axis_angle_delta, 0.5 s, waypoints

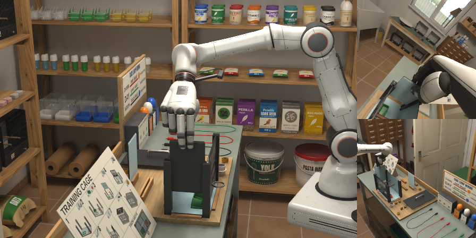R 465 347 272, -5 10 -99, -36 93 11, 0, tips 22 58 174, 32 78 177, 9 78 176, -14 61 79, -31 60 72. Base. Camera -323 1701 889, 49 -81 -32, -86 -52 -1

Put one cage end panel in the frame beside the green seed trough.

position: 0.0 0.0 -6.8; rotation: -0.07 -1.00 -0.06 1.0; thumb: 0.3 2.9 -1.3; index: -0.2 -1.6 -0.6; middle: -0.1 -1.4 -0.7; ring: 0.0 0.0 0.0; little: 0.1 -0.1 0.1
base: 0.0 0.0 0.0
